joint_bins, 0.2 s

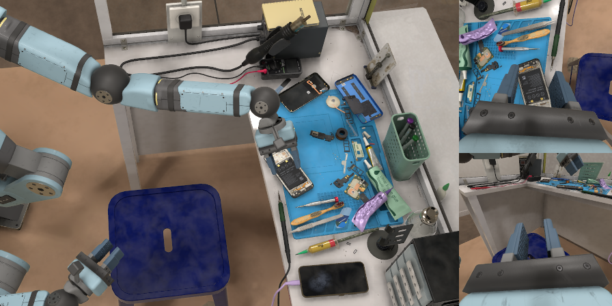R joints 10 12 -11 106 -89 53 -76, 575 -116 29, 40 91 7, 89 -41 21, 28. L joints 70 -4 12 32 22 -71 99, 933 195 98, 50 -51 -70, -86 -36 -36, 51. Torso joints 118. Camera 921 -563 1518, -8 47 -88, 97 26 5

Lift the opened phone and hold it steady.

128 128 128 128 128 128 128 68 120 129 138 139 127 127 160 233 128
